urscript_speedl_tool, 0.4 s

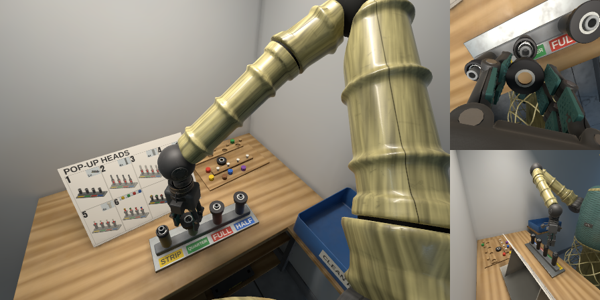R -113 543 340, 0 100 -1, 97 0 -24, 49. Base. Camera 713, 0 63 78, 100 0 0

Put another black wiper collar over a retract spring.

speedl(in_tool([0.055, -0.015, 0.012, 0.00, 0.00, 0.00]), a=5)
rq_move(164)
set_base([0.000, 0.000, 0.000])
